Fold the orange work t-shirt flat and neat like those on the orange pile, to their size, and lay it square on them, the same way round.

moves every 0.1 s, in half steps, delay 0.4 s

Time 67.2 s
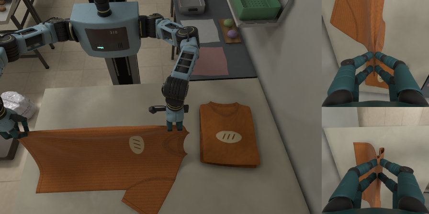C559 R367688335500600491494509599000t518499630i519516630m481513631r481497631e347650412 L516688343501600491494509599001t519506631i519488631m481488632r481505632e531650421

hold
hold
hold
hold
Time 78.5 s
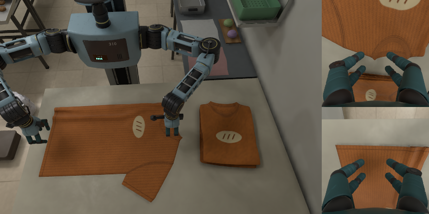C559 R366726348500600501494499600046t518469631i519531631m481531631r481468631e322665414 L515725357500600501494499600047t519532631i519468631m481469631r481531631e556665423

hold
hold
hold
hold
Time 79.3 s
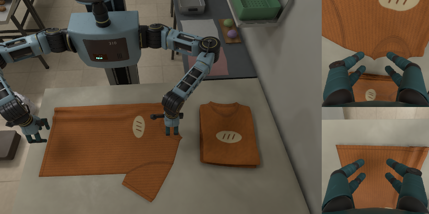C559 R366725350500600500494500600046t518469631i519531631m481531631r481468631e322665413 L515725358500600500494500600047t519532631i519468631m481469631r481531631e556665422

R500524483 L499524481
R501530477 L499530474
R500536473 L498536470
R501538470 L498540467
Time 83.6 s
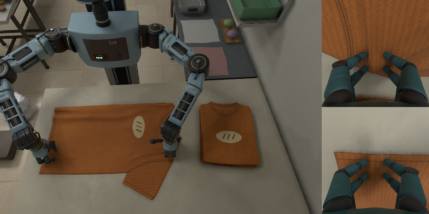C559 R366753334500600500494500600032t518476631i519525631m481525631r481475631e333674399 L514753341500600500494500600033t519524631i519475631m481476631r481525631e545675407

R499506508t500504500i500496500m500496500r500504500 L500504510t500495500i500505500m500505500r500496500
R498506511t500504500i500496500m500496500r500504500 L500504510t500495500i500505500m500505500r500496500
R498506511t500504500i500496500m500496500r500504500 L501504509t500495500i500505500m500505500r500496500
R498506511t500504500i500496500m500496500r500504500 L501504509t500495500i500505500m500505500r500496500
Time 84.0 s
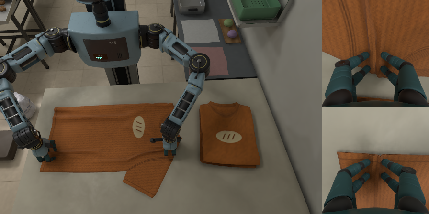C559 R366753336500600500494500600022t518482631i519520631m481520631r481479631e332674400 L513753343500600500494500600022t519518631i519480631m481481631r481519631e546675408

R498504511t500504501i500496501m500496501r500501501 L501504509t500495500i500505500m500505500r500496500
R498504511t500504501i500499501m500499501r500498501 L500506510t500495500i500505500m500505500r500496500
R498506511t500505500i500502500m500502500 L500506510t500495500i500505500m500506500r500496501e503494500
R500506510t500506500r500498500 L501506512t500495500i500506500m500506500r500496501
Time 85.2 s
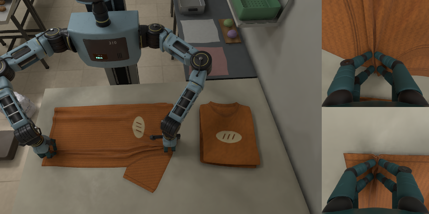C559 R366753339500600500494500600002t518494630i519512630m481508629r481490629e330674402 L513753346500600499494501600002t519504631i519487632m481492632r481510631e548674410

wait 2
R498494504 L501496504
R499484506e498488504 L502486506
R499472508 L501474509
R498462511 L503464510
R498456514 L502456516
R497452517 L502452516
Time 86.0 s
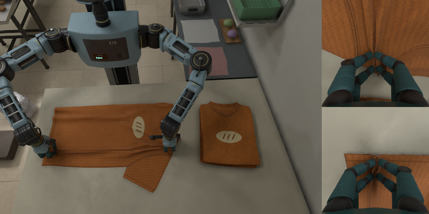C559 R366753339500600500494500600002t518494630i519512630m481508629r481490629e330674402 L513753346500600500494500600000t519504631i519489632m481493631r481509631e548674410

R498450518 L501450519
R498448521 L501448522
R499448526 L500448524
R498448528 L499448530
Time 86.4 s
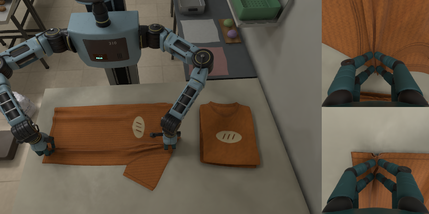C559 R365748340500600500494500600002t518494630i519512630m481508629r481490629e328671404 L514748347500600500494500600000t519504631i519489632m481493631r481509631e550672412

R499448533 L499448533
R499450533 L497450534
R498452536 L498452536
R498454536 L498456536
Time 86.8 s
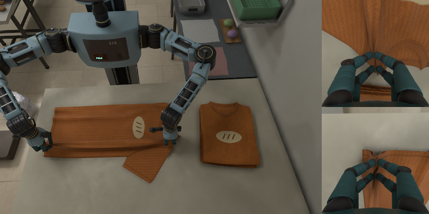C559 R365740344500600500494500600002t518494630i519512630m481508629r481490629e326669407 L514740350500600499494501600000t519504631i519489632m481493631r481509631e552670415

R498460536 L498458536
R498462536 L498462536
R499468533 L499468533
R499472530 L499474530
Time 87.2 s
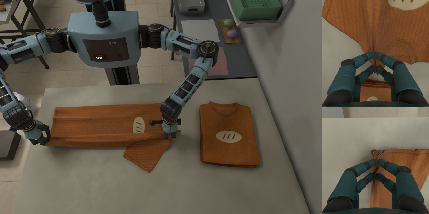C559 R365732348500600499494501600002t518494630i519512630m481508629r481490629e323668412 L513732355500600499494501600000t519504631i519489632m481493631r481509631e555667419

L500482520
R499490513
hold
hold
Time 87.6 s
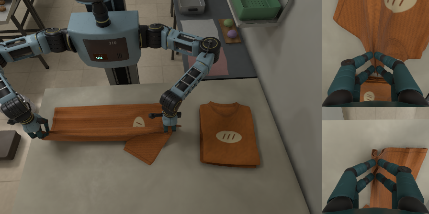C559 R365726354500600499494501600002t518494630i519512630m481508629r481490629e320667416 L513726361500600499494501600000t519504631i519489632m481493631r481509631e557666423

hold
hold
hold
hold
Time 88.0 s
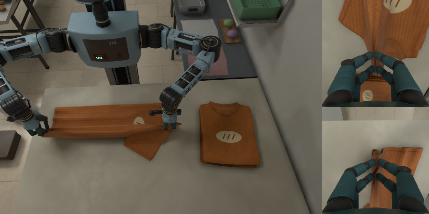C559 R365725355500600500494500600002t518494630i519512630m481508629r481490629e319667417 L513725362500600500494500600000t519504631i519489632m481493631r481509631e558666425

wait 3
R500490507 L501490509
R500480514 L500480514
R501468522 L501468522
R499460526 L499462526
R498456528 L499456530
R497454534 L497454534
R500452537 L500452537
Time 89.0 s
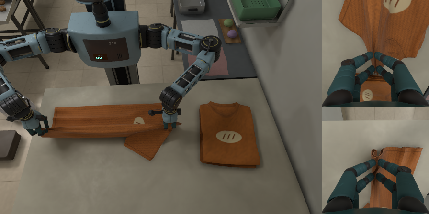C559 R365724356500600500494500600002t518494630i519512630m481508629r481490629e319667418 L513724363500600500494500600000t519504631i519489632m481493631r481509631e558666425

R497450541 L499450540e506484523
R497450544 L500450544
R498450546 L498448546
R498450548 L498450548
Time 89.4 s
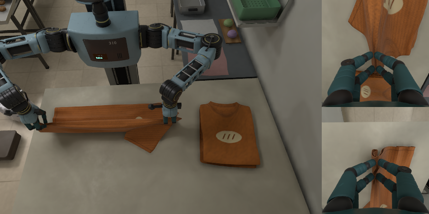C559 R365717360500600500494500600002t518494630i519512630m481508629r481490629e318666421 L513718367500600500494500600000t519504631i519489632m481493631r481509631e559665428

R499450550 L497450551
R497452551 L497452551
R498454553500500500500 L498454553500500500500
R497458554497500500500 L498458553497500500500
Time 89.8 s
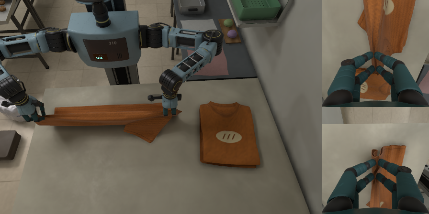C559 R364710366500600499494501600002t518494630i519512630m481508629r481490629e316666425 L513710373500600499494501600000t519504631i519489632m481493631r481509631e561663433

R498460556 L498460556
R497464554497500500500 L498464556497500500500
R498466553497500500500 L498466553497500500500
R499470550497502500500 L499470550497500500500
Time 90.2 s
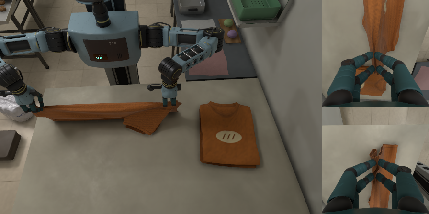C559 R364702374500600499494501600002t518494630i519512630m481508629r481490629e314667429 L512702381500600499494501600000t519504631i519489632m481493631r481509631e562663437

R499472547 L499472547497500500500
R499478543498500501500 L499476543
R498480538498500501500 L500482537497500500500
L499488526
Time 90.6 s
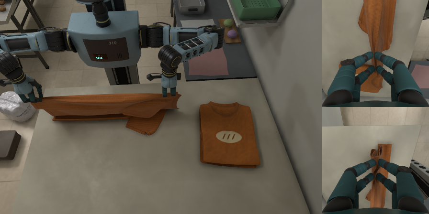C559 R364696382500600497494503600002t518494630i519512630m481508629r481490629e313668435 L512696389500600497494503600000t519504631i519489632m481493631r481509631e564664442

R499492516
hold
hold
hold
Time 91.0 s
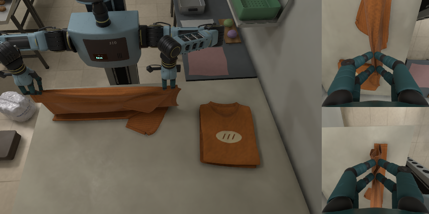C559 R363693389500600495495505600002t518494630i519512630m481508629r481490629e312669438 L512692396500600495494505600000t519504631i519489632m481493631r481509631e565665446

hold
hold
hold
hold
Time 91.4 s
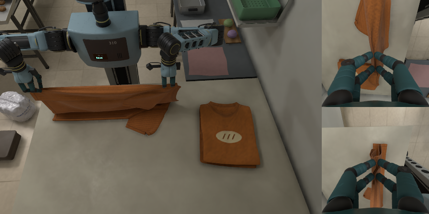C559 R363692390500600495495505600002t518494630i519512630m481508629r481490629e312670439 L511692397500600494494506600000t519504631i519489632m481493631r481509631e565665447

hold
hold
hold
hold
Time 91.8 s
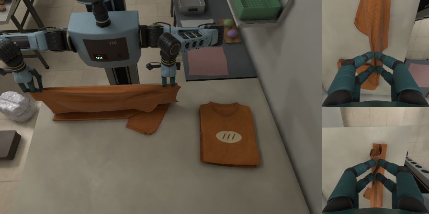C559 R363692391500600495495505600002t518494630i519512630m481508629r481490629e312670439 L511692397500600495494505600000t519504631i519489632m481493631r481509631e565665447

hold
hold
hold
hold
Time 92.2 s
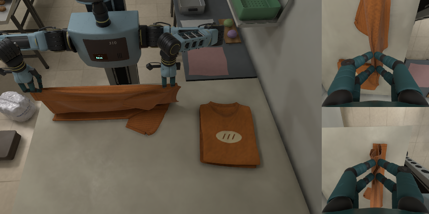C559 R363692390500600495495505600002t518494630i519512630m481508629r481490629e312670439 L511692397500600495494505600000t519504631i519489632m481493631r481509631e565665447

hold
hold
hold
hold
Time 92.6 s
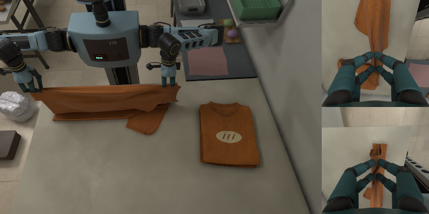C559 R363692390500600495495505600002t518494630i519512630m481508629r481490629e312670439 L511692397500600495494505600000t519504631i519489632m481493631r481509631e565665447

hold
R500506497 L500504497503500500500
R501512492502500499500 L501510492
R500518486504500499500 L501518487504500499500
R500520483506500501500 L502520482504500499500
R500522480506500501500 L500524480506500501500
R502524479506500501500 L502526479506500501500
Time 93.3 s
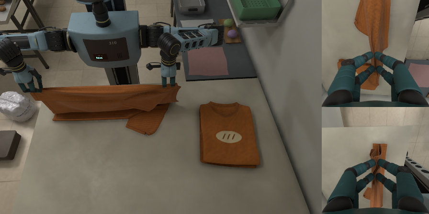C559 R363692390500600495495505600002t518494630i519512630m481508629r481490629e312670439 L511692397500600495494505600000t519504631i519489632m481493631r481509631e565665447

R501526477506500501500 L501526477506500501500
R501528474506500501500 L503528476506500501500
R500530473504500499500 L501528474506500501500
R502532472504500499500 L502532472506500501500
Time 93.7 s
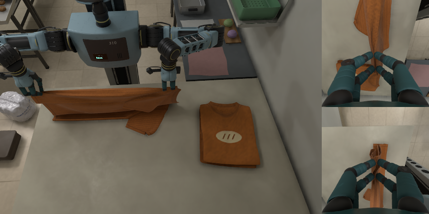C559 R363695388500600498495502600002t518494630i519512630m481508629r481490629e312669437 L512695394500600498495502600000t519504631i519489632m481493631r481509631e564665445

R501532470506500501500e506490481 L502532472504500499500
R502532469506500501500e505488479 L501534470504500499500
R501534467506500501500 L501534467504500499500
R501534467506500501500 L503536466506500501500
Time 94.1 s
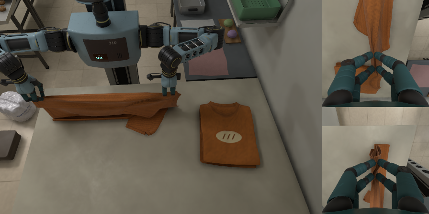C559 R364699384500600501494499600002t518494630i519512630m481508629r481490629e313669434 L512699390500600502495498600000t519504631i519489632m481493631r481509631e564665442

R501536467506500501500 L502536464506500501500e490490473
R502536464506500501500 L502538464506500501500e489492471
R502538464506502501500 L502536464506500501500
R502538464504502499500 L502538464506500501500
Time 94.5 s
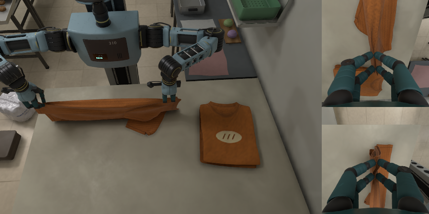C559 R364705378500600505494495600002t518494630i519512630m481508629r481490629e314667431 L512705386500600505495495600000t519504631i519489632m481493631r481509631e563665438

R502540464504500499500 L503538463506500501500
R500540463506500501500 L503540463506500498500
R500540463506500501500t501527481 L503540463507500500500
R502540462506500501500 L502540462
